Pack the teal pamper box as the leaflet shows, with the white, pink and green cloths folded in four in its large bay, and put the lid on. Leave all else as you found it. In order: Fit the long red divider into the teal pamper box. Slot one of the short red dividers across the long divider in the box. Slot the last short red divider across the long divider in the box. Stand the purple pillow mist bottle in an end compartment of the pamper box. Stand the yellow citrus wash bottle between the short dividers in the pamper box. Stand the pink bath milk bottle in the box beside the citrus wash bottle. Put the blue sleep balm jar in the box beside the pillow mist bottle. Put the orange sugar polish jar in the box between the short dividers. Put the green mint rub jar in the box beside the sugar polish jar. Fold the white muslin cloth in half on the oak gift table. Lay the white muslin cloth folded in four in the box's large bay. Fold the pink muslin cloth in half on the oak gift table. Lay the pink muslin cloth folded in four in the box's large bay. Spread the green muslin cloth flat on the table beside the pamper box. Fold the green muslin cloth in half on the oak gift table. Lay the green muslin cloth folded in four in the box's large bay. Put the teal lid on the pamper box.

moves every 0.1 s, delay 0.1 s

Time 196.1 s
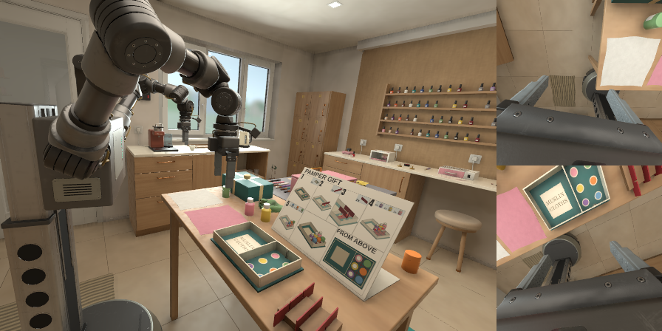C512 R484545405500600500537500407110e447467354 L407547585500600500538500407110e344465580

hold
R500498500 L500498500
R500492500e500492500 L500492500e500492500
R500484500e500484500 L500484500e500484500
R500476500e499477500 L500476500e500477499
R499472500e498475501 L499472500e499475497
R499473500e498475501 L499473500e499475498
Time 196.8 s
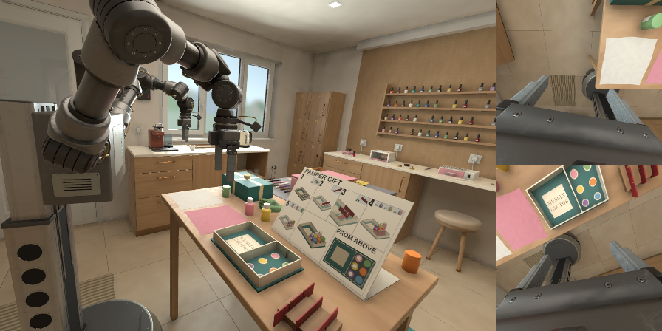C512 R484538405500600500537500407110e446459354 L407540585500600500538500407110e344457580

R500477500e500477500 L500477500e500477500
R500478500e500477500 L500478500e500478501
R500479500e501478500 L500479500e500479501
R500477500e500478500 L500477500e500478500
R500478500e501478500 L500478500e500478500
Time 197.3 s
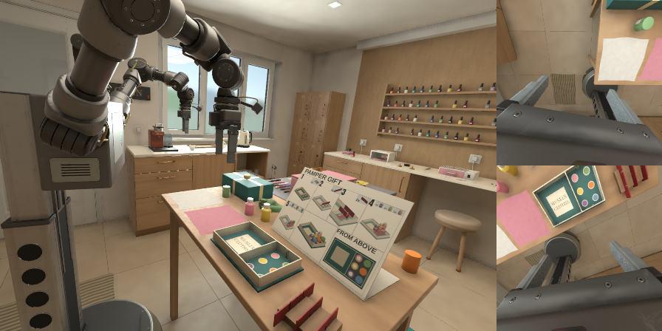C512 R483526405500600500537500407110e446448354 L407528586500600500538500407110e344446580

R500479500e500478500 L500478499e500478500
R500483499e502480499 L500482499e500480502
R500488500e503485498 L500488500e501485503
hold
hold
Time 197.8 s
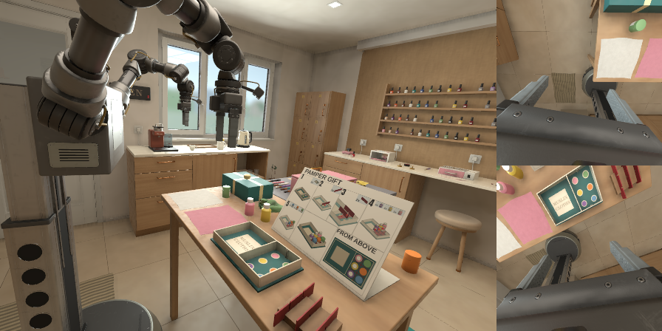C512 R483517405500600500537500407110e447440354 L407519585500600500538500407110e344437581

hold
hold
hold
hold
B500500496
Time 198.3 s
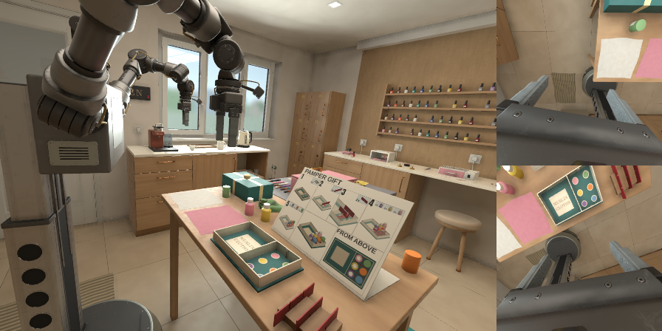C512 R483518405500600500537500407110e447440354 L407520585500600500538500407110e344437581

B500500489
B500500479
R500500498 L501499499 B500500470
L501499498 B500500461
B500500454
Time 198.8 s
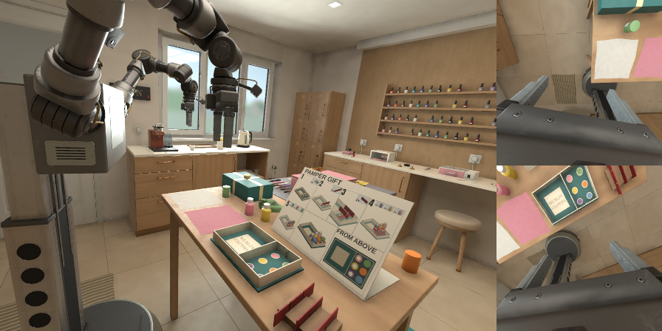C512 R480517396500600500531500405110e439440346 L416520581500600500531500405110e356437580

R500500499 L501500499 B500500447
B500500440
R499500499 B500500433
L500499499 B500500428
R499500498 L500499498 B500500424
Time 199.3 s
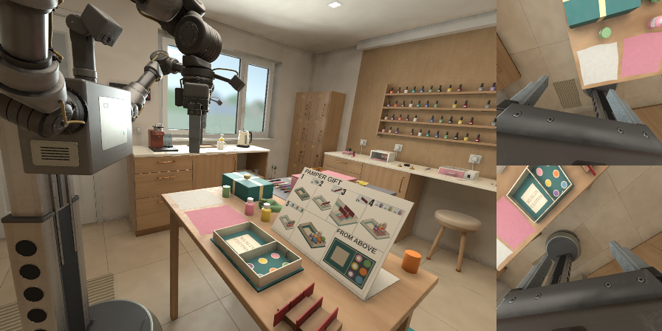C512 R466518368500600500510500400110e414440327 L444520563500600500510500401110e386437575

B500500420
B500500417
B500500417
B500500416
B500500417
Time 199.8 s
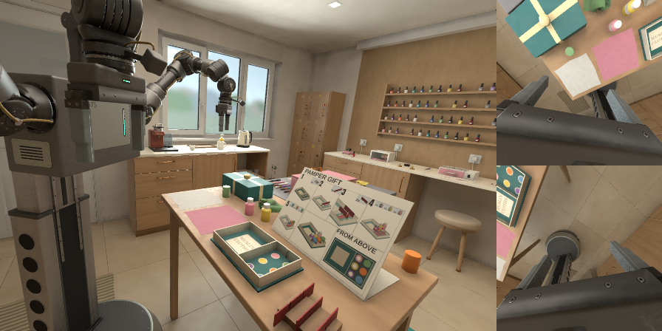C512 R438518336500600500480500402110e375440313 L475520529500600500480500402110e423437557

B500500418
B500500420
B500500422
B500500426
B500500433
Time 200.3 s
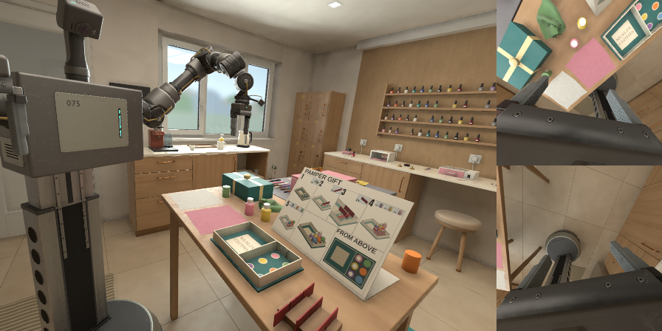C512 R402518315500600500452500412110e335440311 L493520488500600500452500412110e452437531

B500500438
B500500445
R501499501 L500500502 B500500452
B500500461
B500500469
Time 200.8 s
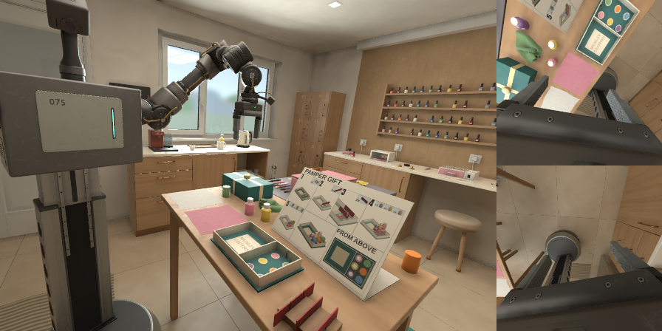C512 R373518307500600500435500424110e309440316 L499519457500600500435500424110e467437509

R501500501 B500500477
L500500501 B500500486
L500500502 B501500494
B508500499
B521500501
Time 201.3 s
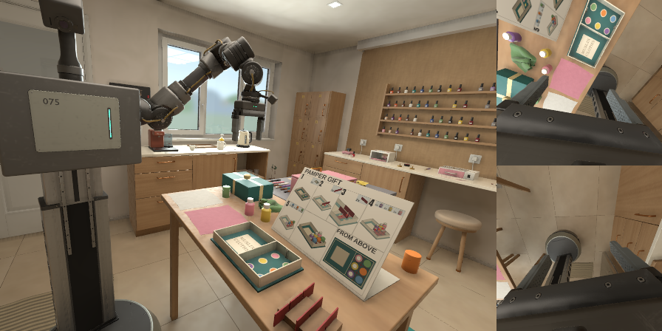C512 R365518305500600500430500428110e304440317 L499519449500600500431500428110e470437503

R503501498 B536500501
B548500501
R506503494 B556500500
B562500500
B562500500
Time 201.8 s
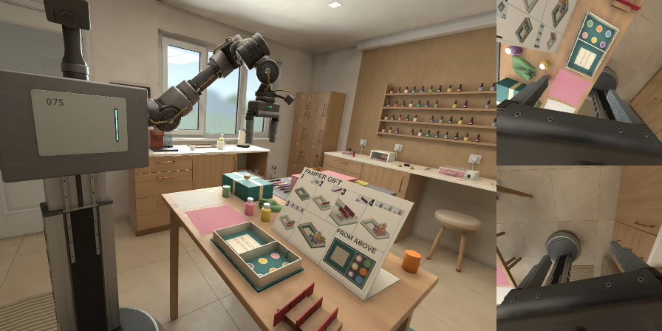C512 R382518289500600500430500428110e323440299 L516520433500600500431500428110e489437486

B559500501
B553500500
B543500500
B532500500
B518500500
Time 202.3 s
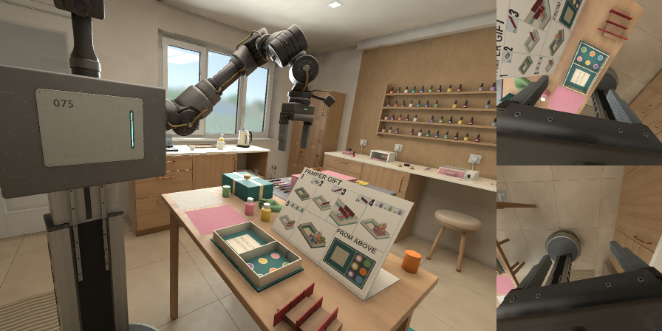C512 R403518269500600500430500428110e342440282 L537520413500600500431500428110e507437468

B505500502
B500500507
B499500514
B500500522
B500500530
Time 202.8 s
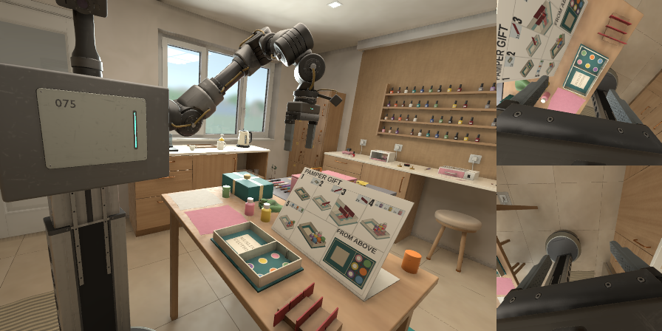C512 R407517269500600500432500426110e347440279 L537519416500600500433500426110e506437471

R503501499 B500500537
R501500501 L500500502 B500500544
B500500550
R499499502 B500500557
B500500562
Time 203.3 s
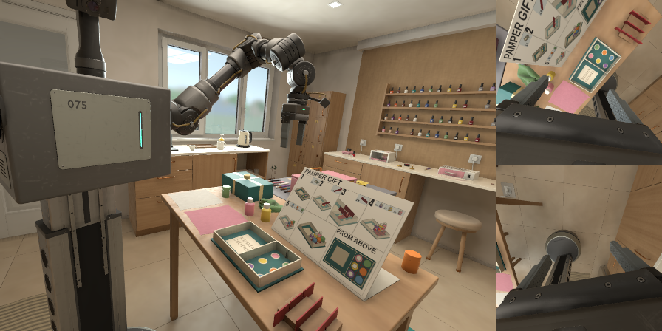C512 R430517274500600500445500417110e370440274 L535519440500600500445500416110e494437491

R502500500 B500500567
B500500571
L500500501 B500500576
B500500579
L499500502 B500500580
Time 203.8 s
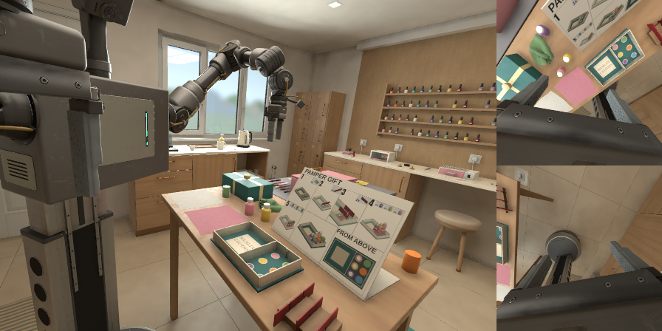C512 R464518290500600500468500405110e407440275 L522520477500600500469500405110e468437516

B500500583
B500500585
B500500587
B500500586
B500500585
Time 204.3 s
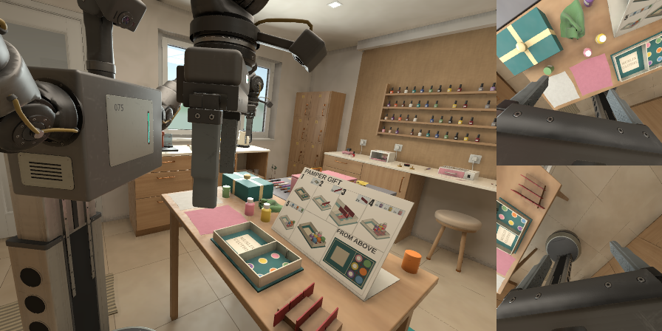C512 R497518319500600500499500400110e447440288 L494520515500600500499500400110e430438536

B500500583
B500500581
B500500578
B500500576
B500500571
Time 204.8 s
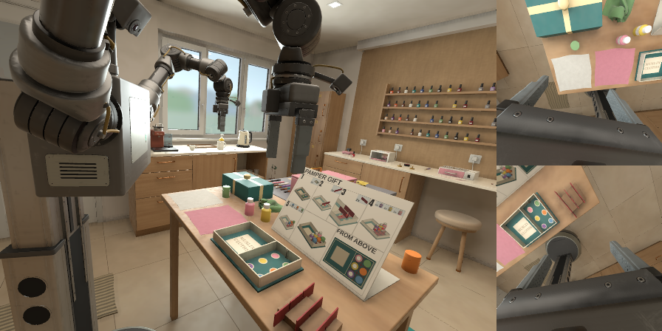C512 R518517356500600500529500404110e480440311 L457520543500600500529500404110e391438543

B500500568
B500500562
B500500556
L501499499 B500500549
B500500543
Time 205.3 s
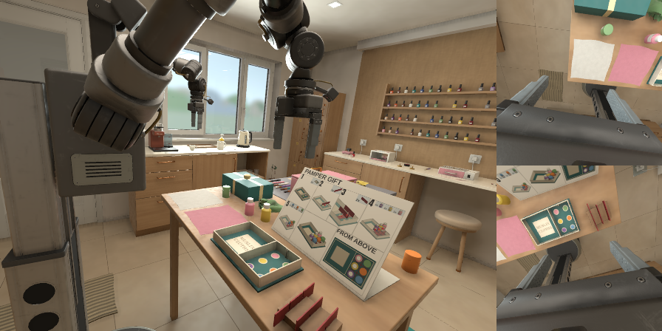C512 R527517388500600500550500413110e499440334 L425520555500600500550500414110e361438541

B500500537
R500500499 B500500529
R500500498 B500500522
L501500499 B500500514
hold
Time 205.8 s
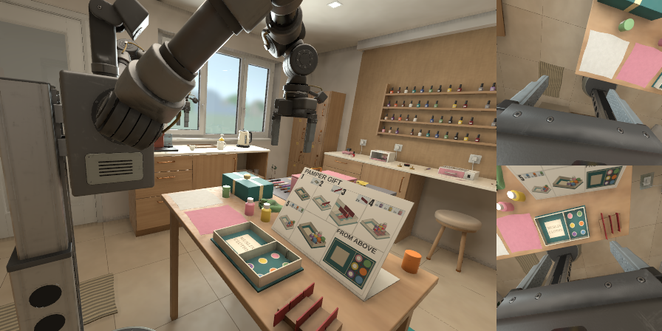C512 R528517404500600500560500420110e506440345 L408520559500600500560500420110e348437538

hold
hold
hold
L500500500
hold
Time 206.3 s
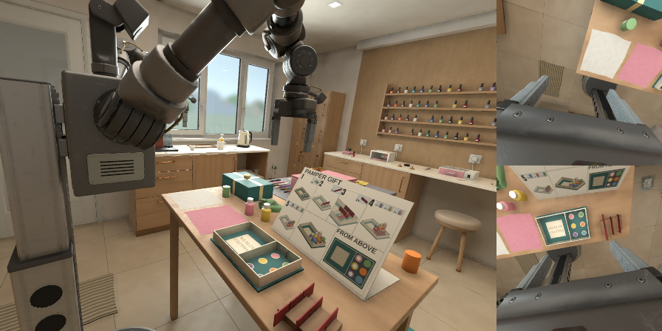C512 R528517404500600500560500420110e506440345 L407520559500600500560500420110e348437538

hold
hold
R500499500 L500498500
R500493500e500493500 L500493500e500493500
R500485500e500485500 L500485500e500485500
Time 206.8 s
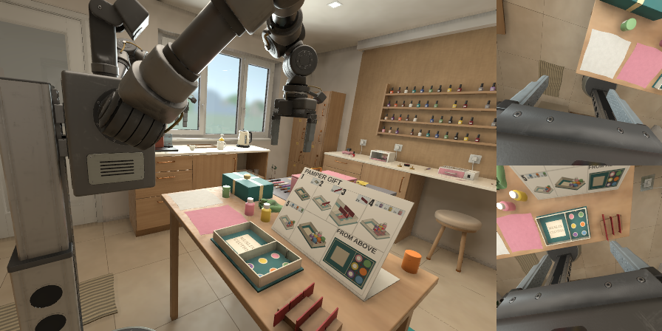C512 R528517404500600500560500420110e506439345 L408519559500600500560500420110e349437538

R500477500e499478500 L500477500e500478499
R499472499e497475500 L499472499e500475498
R500473499e498475500 L499473499e500475498
R500476500e500477500 L500476500e500477500
R500479500e501478500 L500479500e500478501
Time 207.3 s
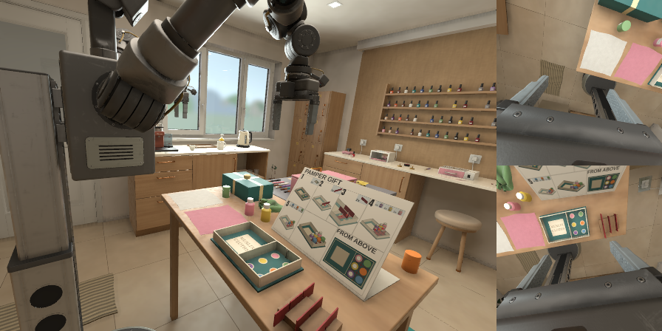C512 R528504404500600500560500420110e506427345 L407506558500600500560500420110e348425537

R500479501e501478500 L501480501e500478501
R500483500e503480500 L500483500e500480503
R500490500e503487500 L500490500e500487503
hold
hold
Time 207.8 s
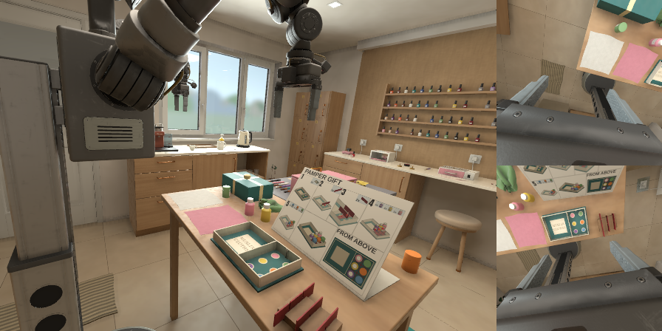C512 R528498404500600500560500420110e507420345 L407500559500600500560500420110e349417538

hold
hold
hold
hold
R501499498
R503499494500502499500
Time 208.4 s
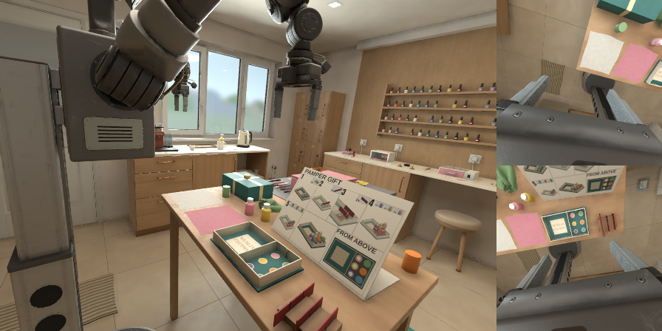C512 R528497404500600500560500420110e506420345 L408500559500600500560500420110e349417538

R506499489501503499500
R508498484501505498500e494500486
R510498478501506498500e492499483
R512498473501507497500e490499479
R513498469502508497500e490501474
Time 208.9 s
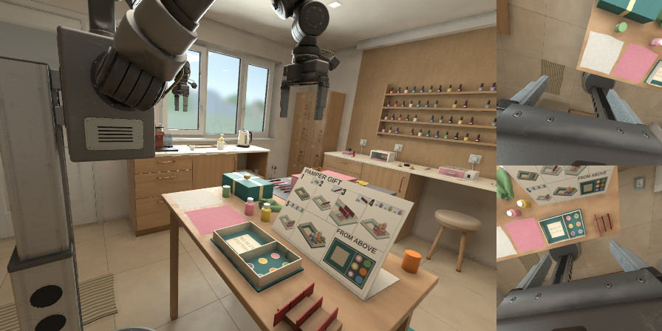C512 R533497395503600502553500415110e504420338 L408500559500600500560500420110e349417538

R514500464502510497500e488503470
R513501460502511497500e487506468
R512504457502511497500e486509465
R510508455503512498500e485512463
R508512454504512498500e485516462
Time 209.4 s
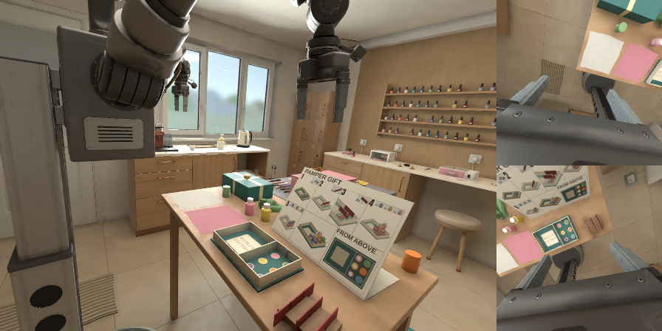C512 R539498375508600505537502407110e497424321 L408500559500600500560500420110e349417538

R505517454504512499500e486521461
R503521455504511500500e487524462
R500527459505511502500e488528464
R497533464505510503500e489532466
R494538470505508503500e492537468
